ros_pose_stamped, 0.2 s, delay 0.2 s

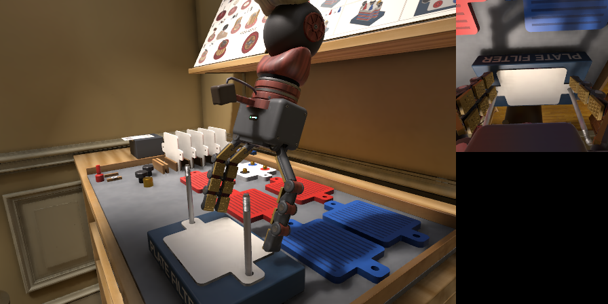R 496 10 63, -36 -5 -93, 16 -99 -1, 125. Camera 350 -313 252, 38 90 -23, 92 -39 -4
pose: {position: {x: 0.4958, y: 0.0100, z: 0.0629}, orientation: {x: 0.979, y: 0.078, z: -0.187, w: 0.012}}
gripper: {position: 0.1254}

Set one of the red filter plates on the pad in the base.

pose: {position: {x: 0.4984, y: 0.0110, z: 0.0681}, orientation: {x: 0.979, y: 0.078, z: -0.186, w: 0.012}}
gripper: {position: 0.1320}
